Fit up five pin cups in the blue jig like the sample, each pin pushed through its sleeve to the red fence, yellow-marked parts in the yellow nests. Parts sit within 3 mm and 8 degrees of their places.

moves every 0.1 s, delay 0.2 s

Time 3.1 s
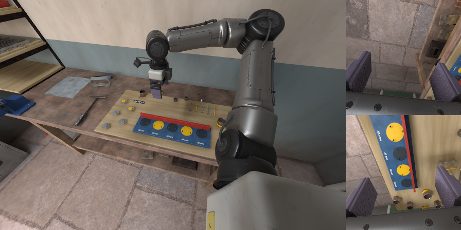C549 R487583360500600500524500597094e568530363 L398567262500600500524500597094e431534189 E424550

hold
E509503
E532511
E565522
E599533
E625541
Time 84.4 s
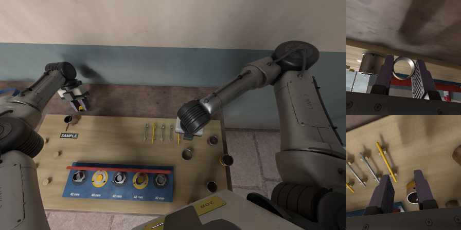C568 R515624281500600500599500484034e586570320 L387634314508584446599500516031e392571260 E481569

L511482485524499504500
L515488480525500503500
L518494476527500504500
L520499472529500504500
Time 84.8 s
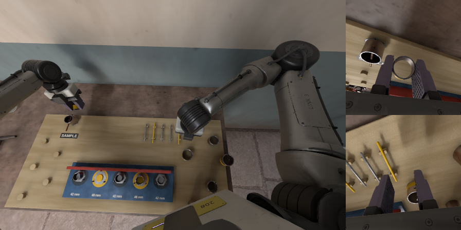C568 R515624281500600500599500484034e586570320 L391625309503598478599501516031e375560241 E481569

L522503469532500505500
L521507470533500505500e480506443
L518517477532500504500
L513524485528501504500
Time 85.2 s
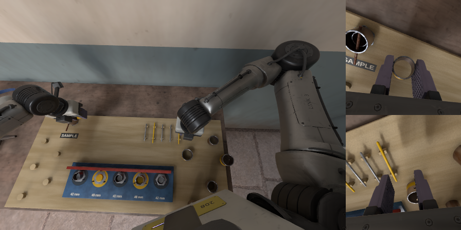C568 R515624281500600500599500484034e586570320 L399625297495597523599501517031e364560216 E481569

L508524493519501503500
L503518499510501501500
L499509501
L498503501501500501500
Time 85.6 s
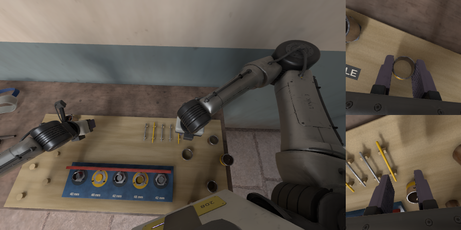C568 R515624281500600500599500484034e586569320 L403634293492586550599500516031e362567207 E481569

L499500500
hold
L500500500
L500502500
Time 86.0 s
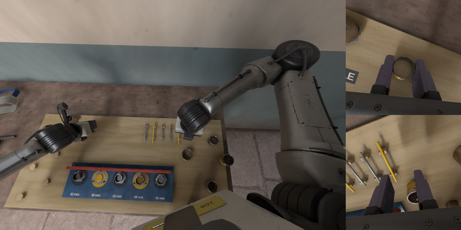C568 R515624281500600500599500484034e586569320 L403635293491586551599501516031e362568207 E481569

L500505500
L500506500
L500506500
L500506500500500499500
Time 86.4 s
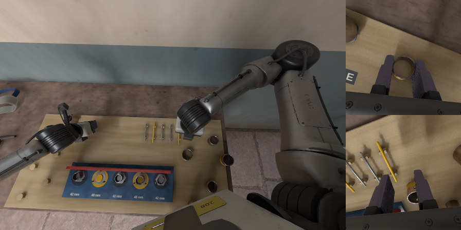C568 R515624281500600500599500484034e586569320 L403636293491586551599501516031e362568207 E481569

L500506500
L500506500
L500504500
L500502500
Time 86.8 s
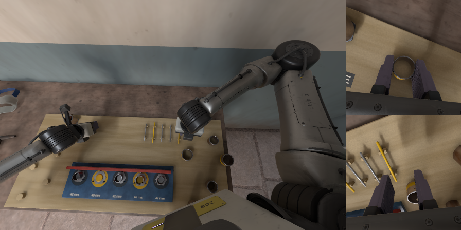C568 R515624281500600500599500484034e586569320 L403639293492586551599500516031e362570207 E481569

hold
hold
L500502499500500500512
hold
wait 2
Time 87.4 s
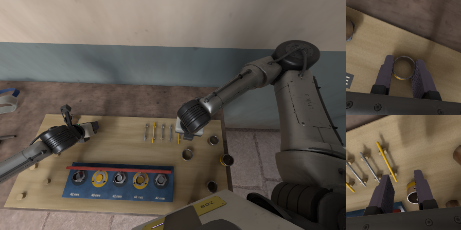C568 R515624281500600500599500484034e586570320 L403639293492585551599500516032e362570207 E481569

hold
L500499501
L500498500497500500500
L500496499488499499500
